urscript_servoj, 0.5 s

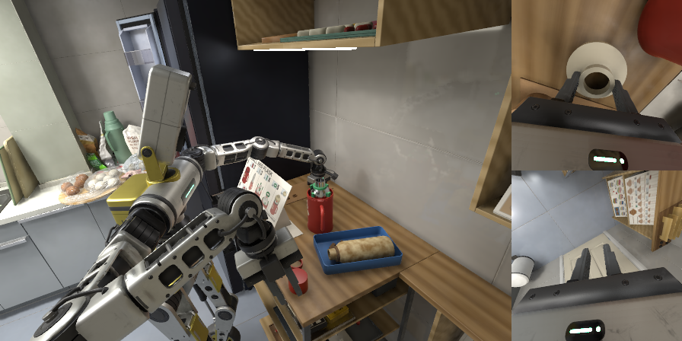R joints 130 70 -105 113 95 -93 111, 426 -331 1183, 34 -6 -94, 89 35 30, 25. L joints 83 40 -113 35 -70 71 -57, 555 456 887, 0 0 -100, -76 -65 0, 59. Torso joints 467. Base. Camera 455 -671 1630, -16 88 -46, 99 12 -12
servoj([2.2763, 1.2246, -1.8393, 1.9704, 1.6642, -1.6319, 1.9433]) # right
rq_move(198) # right
servoj([1.4542, 0.7067, -1.9652, 0.6160, -1.2266, 1.2305, -1.0019]) # left
rq_move(119) # left
set_torso([0.467])
set_base([0.000, 0.000, 0.0000])

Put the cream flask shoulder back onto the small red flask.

servoj([2.2765, 1.2255, -1.8391, 1.9710, 1.6642, -1.6319, 1.9430]) # right
servoj([1.6417, 0.7758, -1.9718, 0.7610, -1.2781, 1.3689, -0.8977]) # left
rq_move(142) # left
set_base([0.000, 0.000, 0.0002])
